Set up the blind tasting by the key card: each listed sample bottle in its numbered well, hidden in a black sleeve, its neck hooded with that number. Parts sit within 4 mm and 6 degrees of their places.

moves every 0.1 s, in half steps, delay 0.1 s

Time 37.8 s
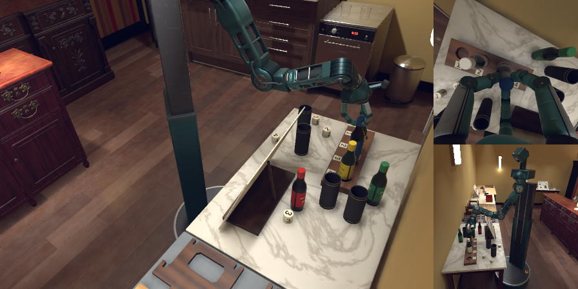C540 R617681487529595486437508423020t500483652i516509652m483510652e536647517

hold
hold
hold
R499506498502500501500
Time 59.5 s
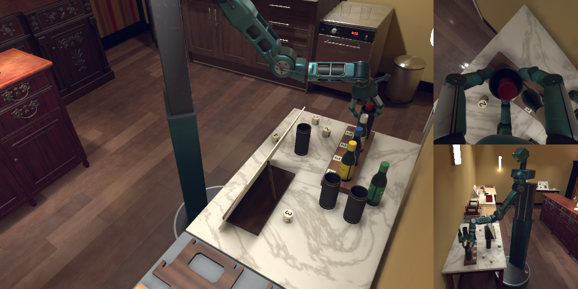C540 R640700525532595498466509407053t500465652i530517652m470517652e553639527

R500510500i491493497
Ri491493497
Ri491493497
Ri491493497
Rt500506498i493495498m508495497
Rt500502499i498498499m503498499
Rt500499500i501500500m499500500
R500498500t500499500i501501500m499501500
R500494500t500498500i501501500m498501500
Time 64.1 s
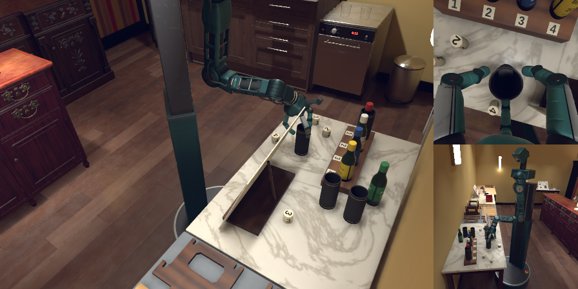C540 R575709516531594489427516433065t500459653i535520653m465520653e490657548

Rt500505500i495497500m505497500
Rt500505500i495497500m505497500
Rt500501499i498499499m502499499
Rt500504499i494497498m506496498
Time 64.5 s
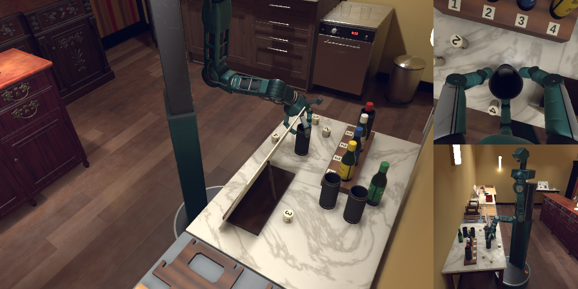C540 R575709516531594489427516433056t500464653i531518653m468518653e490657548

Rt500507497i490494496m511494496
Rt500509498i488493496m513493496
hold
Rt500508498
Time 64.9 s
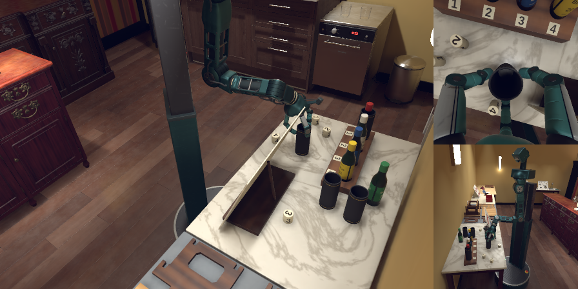C540 R575709516531594489427516433054t500465652i530518652m469518653e490657548

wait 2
R500486500
R502472499
R510456497
R519442494
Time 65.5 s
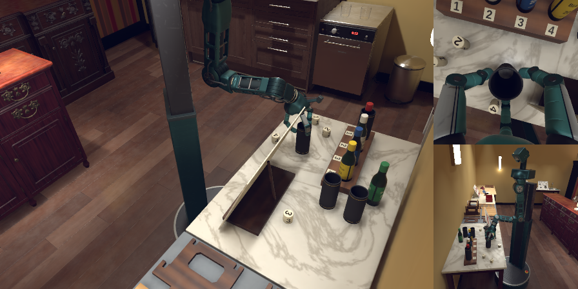C540 R575707516531594489427516433054t500465652i530518652m469518653e490657548

R531426493
R539414490501500502500
R542408487501502502500
R544408487
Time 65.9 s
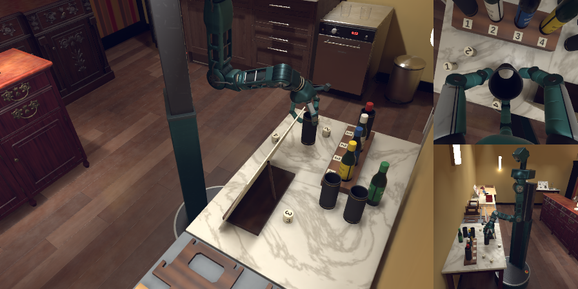C540 R581692514531594489427516433054t500465652i530518652m469518653e497658543

R543414489501504502500
R539420490
R541420492500504500500
R549416489500506500500
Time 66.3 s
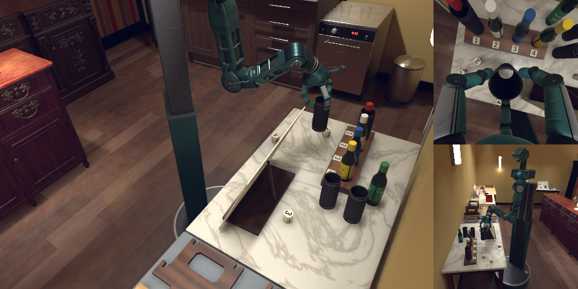C540 R589674512529595489426515435054t500465652i530518652m469518653e511657535

R559416489500506500500
R569422488500506500500
R580436489500506500500
R590452488
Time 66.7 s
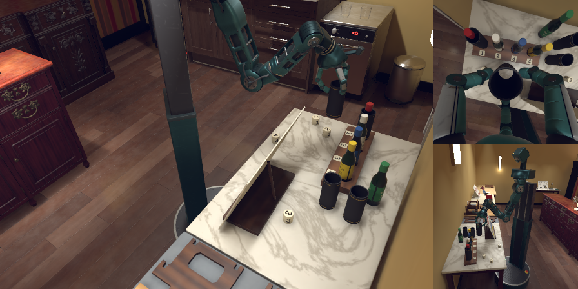C540 R601657509529595487423515438054t500465652i530518652m469518653e530652526

R595476490500504500500
R591500491500504500500
R575518494499504498500
R557524495
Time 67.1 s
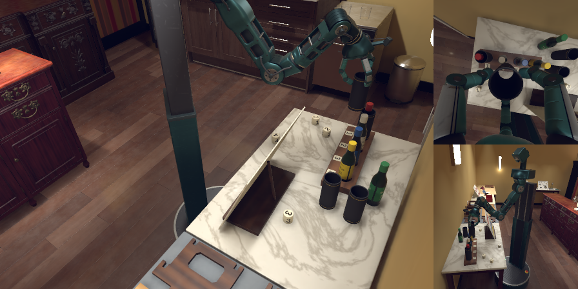C540 R620651507527595487421515441054t500465652i530518652m469518653e545643522

R530522497
R512514498
hold
hold
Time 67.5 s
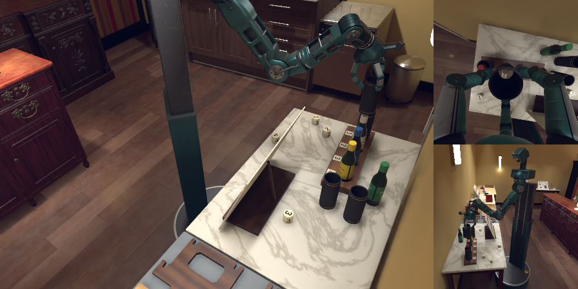C540 R629655506528595486420515442054t500465652i530518652m469518653e548641523

hold
hold
R498530501502502499500
R498560501
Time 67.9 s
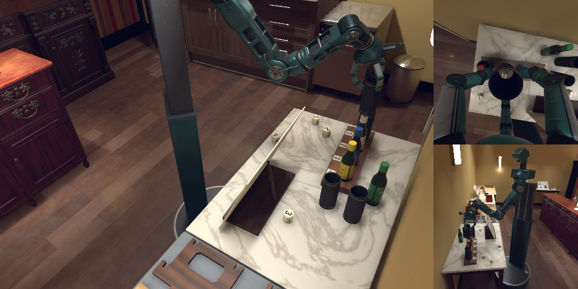C540 R629655506528595486420515441054t500465652i530518652m469518653e548642523

R496572501502500501500
R498564501
R500556500
R500550500
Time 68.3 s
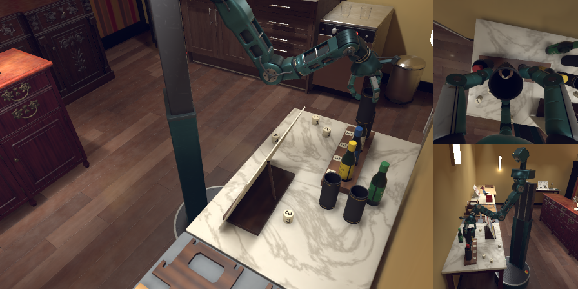C540 R628668506528595488420516442054t500465652i530518652m469518653e543645524

R500550500
R500550500
R498558501
R498564501
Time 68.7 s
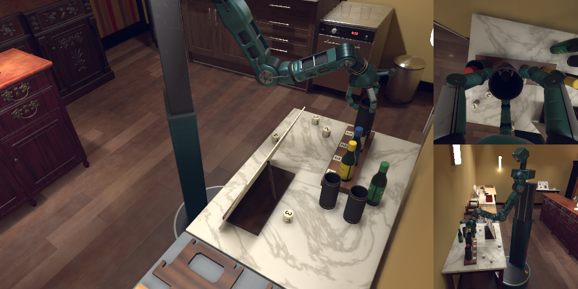C540 R628679506528595488420516442054t500465652i530518652m469518653e540647526

R500568500
R500568500
R500560500
R500548500
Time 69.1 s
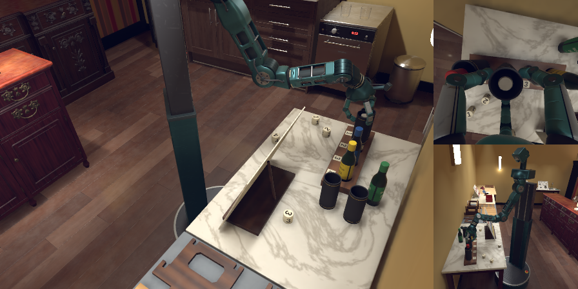C540 R628693506528595488420516442054t500465652i530518652m469518653e537649527

R500536500
R499524502
R501510502
R500504500
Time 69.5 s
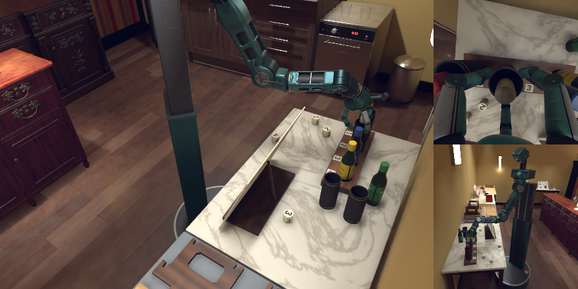C540 R628702506528595488420516442054t500465652i530518652m469518653e536649527

hold
hold
R500498500t500504499i494497499m506497498
Rt500501500i499500500m501500500
R500496500t500499500i501500500m499500500
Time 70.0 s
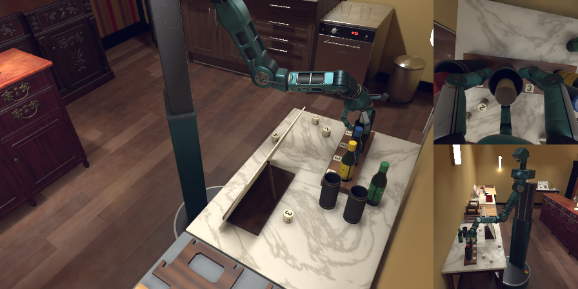C540 R628702507528595488420516442054t500465652i531518652m469518653e536649527

R500494500t500498500i501501500m499501500
R500486500t500498500i502501500m498501500
R500472500t500497500i502501500m498501500
R498450499t500493500i506503500m494503500
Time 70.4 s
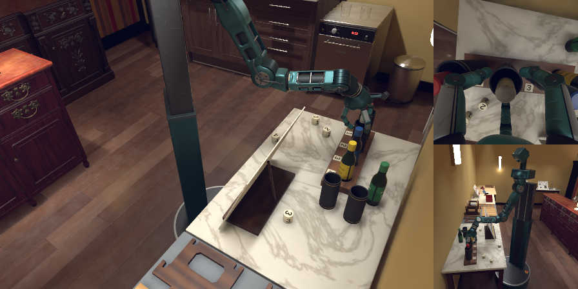C540 R628700506528595488420516442059t500463652i533519653m467519653e536649527

R496432495499498498500
R485420479498496499500
R474420462498494501500t500498500
R462434443497492503500
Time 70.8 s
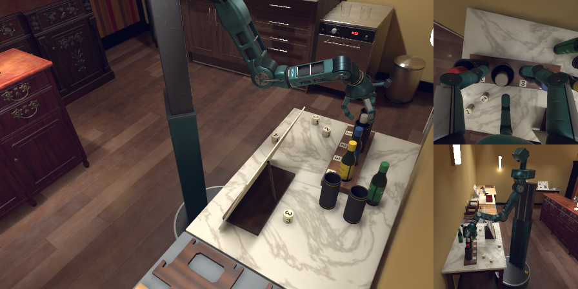C540 R626685504529595487421516440070t500457652i537522652m462522653e536649526

R451450427497490505500
R444466419497490505500
R441478415499490504500t500498500i502501500m498501500
R441488413497490505500
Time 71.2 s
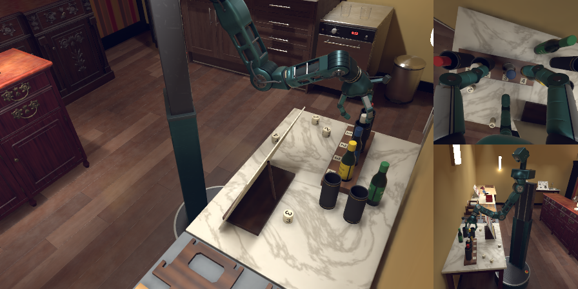C540 R616676489528595487425513435071t500456652i538522652m462522653e535648519

R440494411498488507500t500498500i502501500m498501500
R440500411498488507500t500498500i502501500m498501500
R440506411498488507500t500497500i503501500m498501500
R441518415498490507500
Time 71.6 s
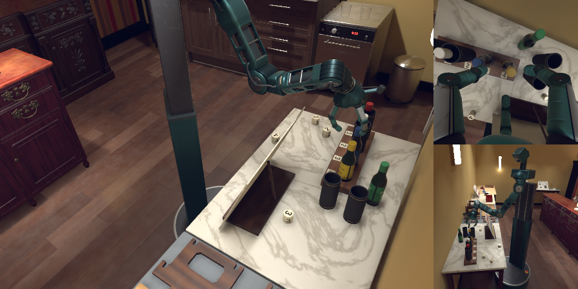C540 R603675470526596488431510429076t500454652i540523652m460523653e533645509

R442528419497490505500
R444542423497490505500
R450554429497490505500
R455566440497492503500
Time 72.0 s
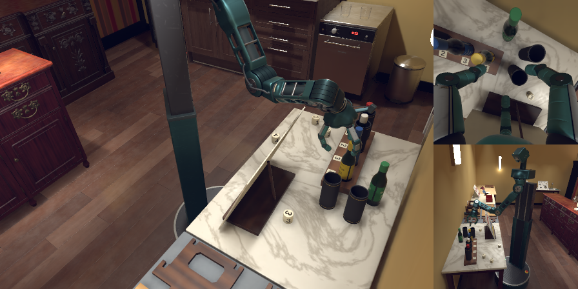C540 R591682454523597489436507423079t500452652i542524652m459524653e530642500

R462570451496494501500
R473564466496496501500
R485554479
R493536492498498501500
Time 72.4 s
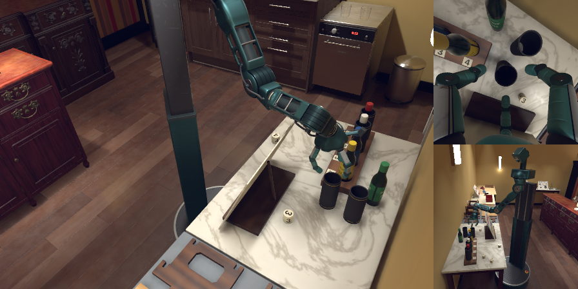C540 R584696444523597488439504421080t500452652i542524652m459524653e527640495

R498518499
R500506500
hold
hold
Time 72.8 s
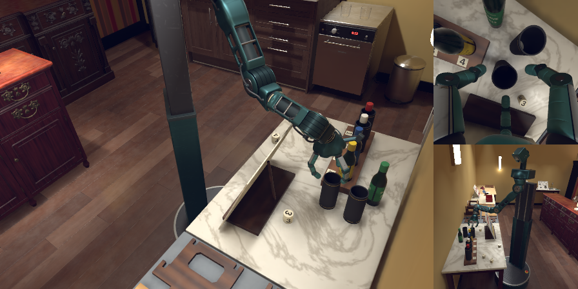C540 R583700444523597488440504420080t500452652i542524652m459524653e527639494

hold
R500512500
R501524502t500503500i498499500m503499500
R501534502t500502500
R502536499t500505500i493496499m507496499
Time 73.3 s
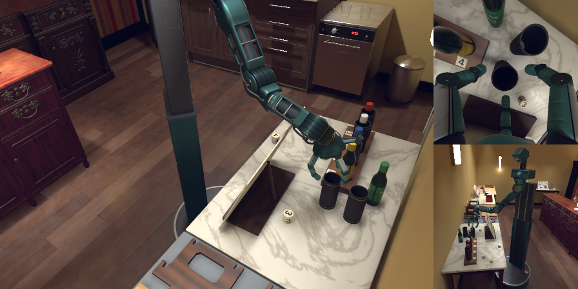C540 R583702444523597488440504420079t500452652i541524652m459524653e527639494

R500532500i497498500m502499500
R500524500t500504499i496498499m504498499
R500514500t500501500i500500501m499501500
hold
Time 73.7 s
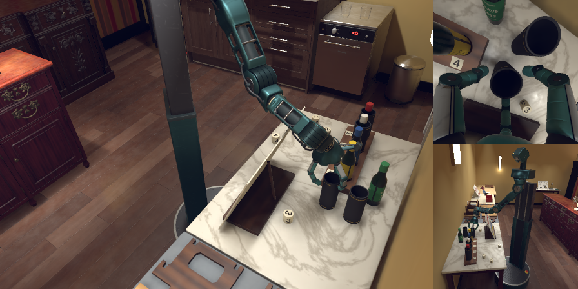C540 R584709444523597488440504420069t500457652i537521652m463521652e528638492

hold
Rt500502500i498499500m502499500
Rt500505500i495497499m504498500
hold
Rt500505500i496497500m504498500
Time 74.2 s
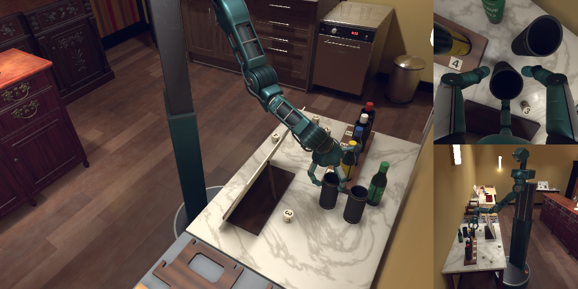C540 R584709444523597488440504420064t500460652i534520652m465520652e528637492

Rt500505500i496498500m504498500
Rt500505500i496498500m504498500
Rt500505500i496498500m504498500
Rt500501500i498499500m502499500
Rt500504498i494496498m506497498
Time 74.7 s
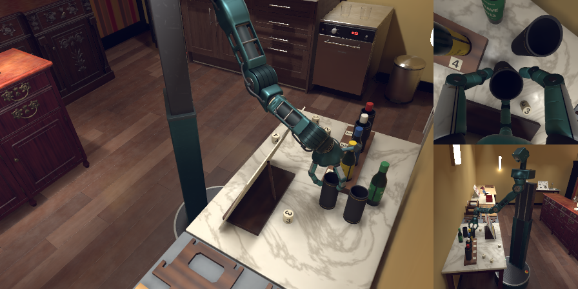C540 R584709444523597488440504420055t500465653i531518653m468518653e528637492

Rt500507498i489494497m510494497
Rt500509497i488493496m511494496
Rt500508498m511494497
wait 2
R500486500
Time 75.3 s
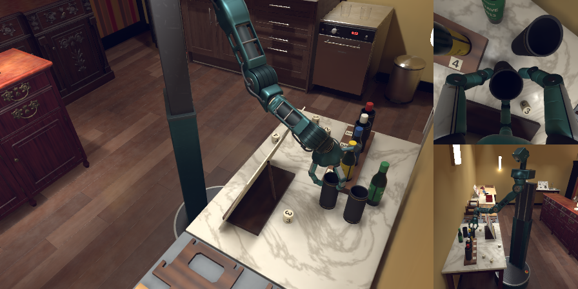C540 R584709444523597488440504420053t500466652i530517652m469518652e528637492

R500470500500502500500
R501448502501506502500
R503430503501512504500
R507414504501514504500
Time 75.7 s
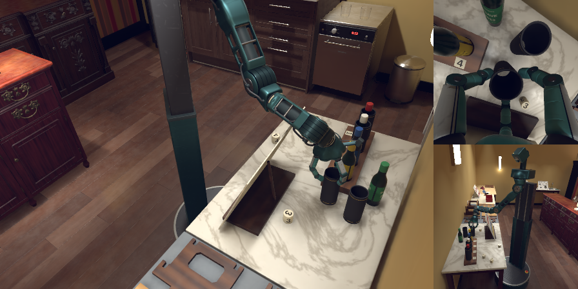C540 R584701444521597487438503422053t500466652i530517652m469518652e528639494

R509406508503516503500
R514400511502518501500
R519398513500518500500
R522400518498516499500
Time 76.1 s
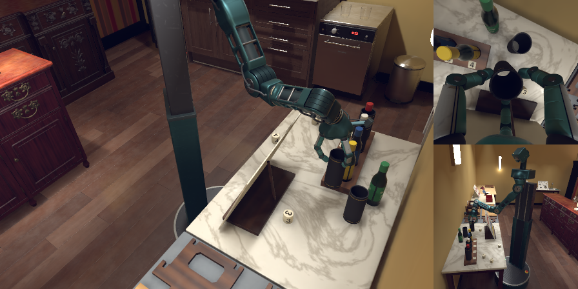C540 R586681445518597486428503430053t500466652i530517652m469518652e528640496

R526402524498516499500
R531406528499518498500
R535410533499516498500
R538420543499516498500
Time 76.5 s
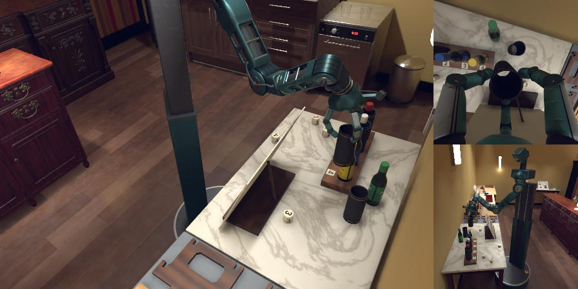C540 R592661450517597482420503440053t500466652i530517652m469518652e533638496

R541436554499516498500
R546466562500514500500
R544492562500512500500
R534516552501512502500
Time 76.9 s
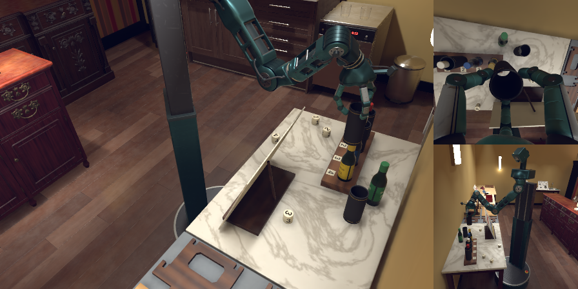C540 R601650462516597480414503448053t500466652i530517652m469518652e540637499

R524528537502510501500
R512526519
R504516505
hold
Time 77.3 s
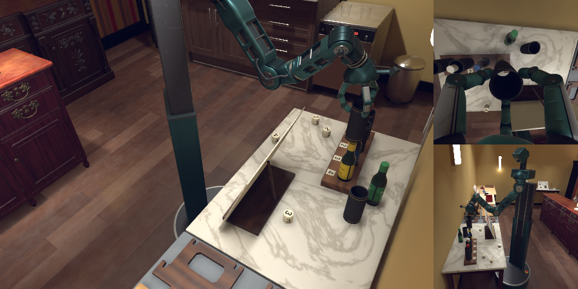C540 R605655468514597480412503453053t500466652i530517652m469518652e541639505

hold
R501500502500502500500
R501500502
hold
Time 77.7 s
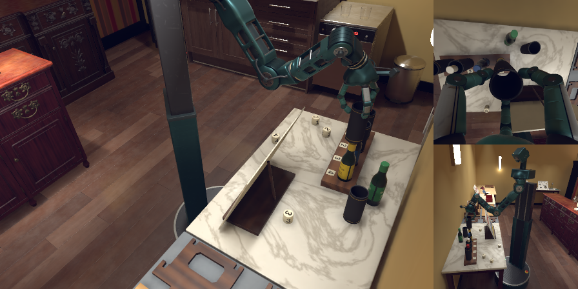C540 R605656468514597480411503454053t500466652i530517652m469518652e541639506

R500504500
R499530498
R499560498
R499570498499500498500
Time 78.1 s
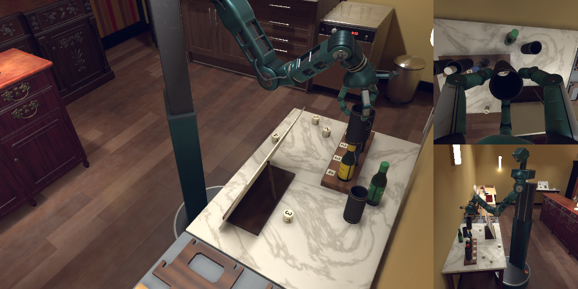C540 R605660468514597480411503454053t500466652i530517652m469518652e540640507

R500562500
R498552501
R498548501
R500550500
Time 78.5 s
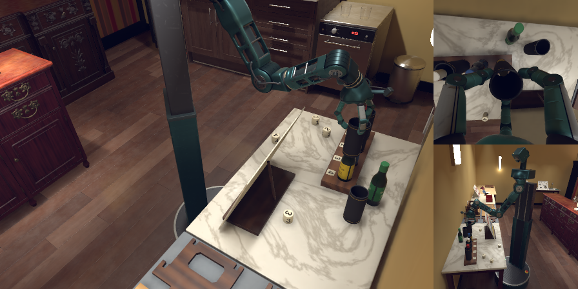C540 R605672468514597480411504454053t500466652i530517652m469518652e536644510

R500552500
R500558500
R498564501
R500566500
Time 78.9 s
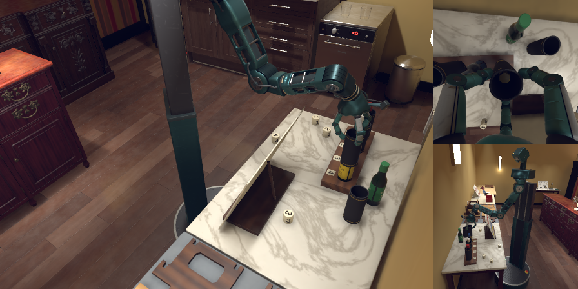C540 R605684468514597480411504454053t500466652i530517652m469518652e533646512

R500566500
R500560500
R501550502
R500536500
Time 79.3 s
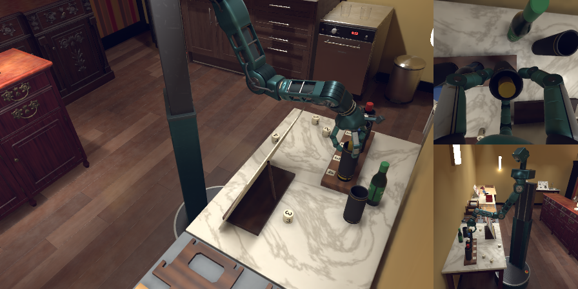C540 R605698468514597480411504454053t500466652i530517652m469518652e531648514

R498524501
hold
hold
hold
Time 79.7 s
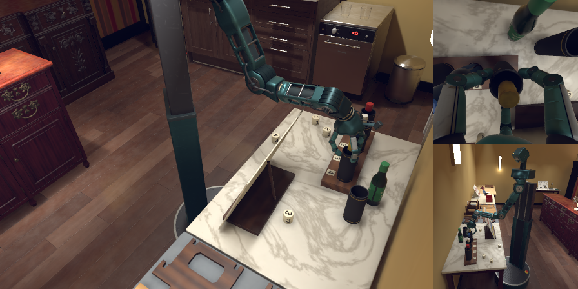C540 R605702468515597480411504454053t500466652i530517652m469518652e531648514

hold
Rt500504499i495497498m505497498
Rt500499500i499500500m501500500
R500498500i501500500m499500500
R500494500t500498500i501501500m499501500
R500484500t500498500i502501500m498501500
R502470499t500497500i502501500m498501500
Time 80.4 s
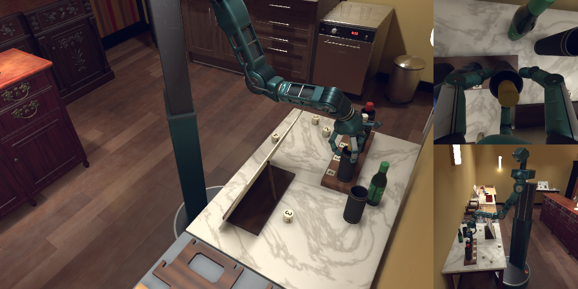C540 R605701468515597480411504454056t500464652i531518652m468519652e531648514

R499448498500502500500t500493500i506504500m494503500
R498428492502506499500
R493424471500510500500t500495500
R488434447500514500500
